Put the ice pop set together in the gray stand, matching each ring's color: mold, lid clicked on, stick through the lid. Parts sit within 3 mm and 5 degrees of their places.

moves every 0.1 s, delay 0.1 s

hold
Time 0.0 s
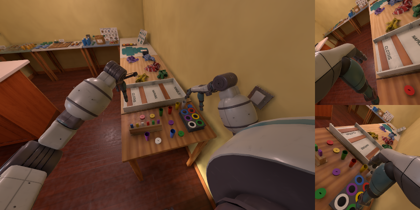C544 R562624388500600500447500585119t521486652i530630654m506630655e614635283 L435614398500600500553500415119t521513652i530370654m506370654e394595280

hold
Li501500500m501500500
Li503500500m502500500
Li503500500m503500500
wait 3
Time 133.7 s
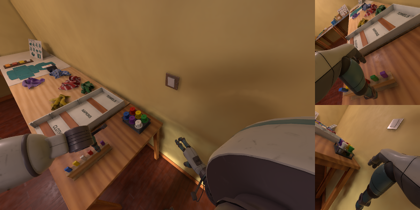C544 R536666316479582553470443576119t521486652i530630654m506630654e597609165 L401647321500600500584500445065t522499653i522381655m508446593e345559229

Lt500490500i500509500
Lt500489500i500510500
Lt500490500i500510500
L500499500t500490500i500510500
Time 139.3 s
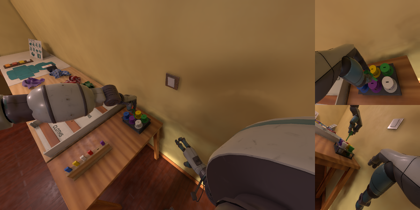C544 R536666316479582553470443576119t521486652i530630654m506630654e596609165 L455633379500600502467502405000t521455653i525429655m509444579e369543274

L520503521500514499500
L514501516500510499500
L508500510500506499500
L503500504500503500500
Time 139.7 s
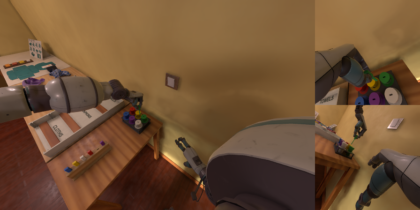C544 R536666316479582553470443576119t521486652i530630654m506630654e596609165 L463634387501600501450502413000t521455653i525429655m509444579e377541283

hold
L500500500501500500500
L500500500
hold
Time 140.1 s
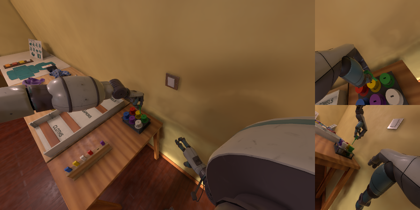C544 R536666316479582553470443576119t521486652i530630654m506630654e596609165 L464634388501600502449502414000t521455653i525429655m509444579e378542284

L503500498500499499500
L510500493500497499500t503486496
L515501489500497500500e502499502
L515502490500498500500e503499503
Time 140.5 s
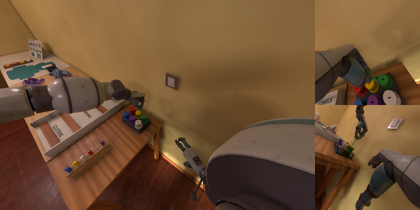C544 R536666316479582553470443576119t521486652i530630654m506630654e597609165 L466634386502600502451503413000t522455653i525429655m509444579e378542284

L512504493e503502502
L505506497e502504501
L501507500
L499509500
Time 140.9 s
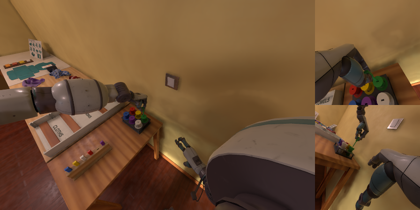C544 R536666317479582553470443576119t521486652i530630654m506630654e596610165 L470636384502600502452503412000t522455653i525429655m509444579e379543285

L500508500
L500504500
hold
L500500500
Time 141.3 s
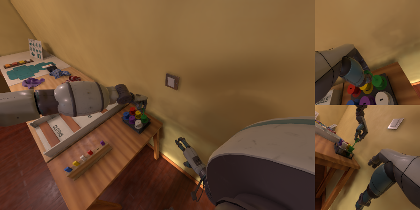C544 R536666316479582553470443576119t521486652i530630654m506630654e596610165 L470639384502600502452503412000t522455653i525429655m509444579e380545285

hold
L500503500
L500511500
L500519500
L500523500e503514502
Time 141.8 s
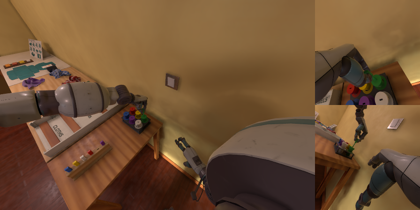C544 R536666317479582553470443576119t521486652i530630654m506630654e596610165 L470641384502600502452503412000t522455653i525429655m509444579e380546285

L501522500e504512502
L501516500
L501509500t502491497i501509497
L501505500t500499500i500501500
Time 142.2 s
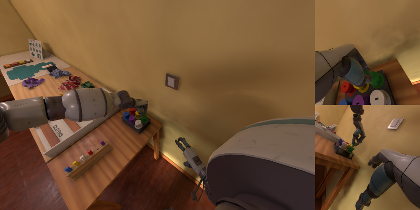C544 R536666316479582553470443576119t521486652i530630654m506630654e596610165 L470649384502600502452503412000t522455653i525429655m509444579e381552286

L500503500t500501500i500499500
hold
Lt500501500i500499500
Li500499500
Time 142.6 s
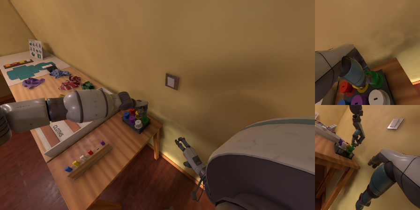C544 R536666317479582553470443576119t521486652i530630654m506630654e596610165 L470651384502600502452503412001t522457654i524427655m509444579e381553286

Lt500504500i499496500
Lt500508499i499493499m500499504
Lt500506500i499494500m500500506
Lt500503500m500503507
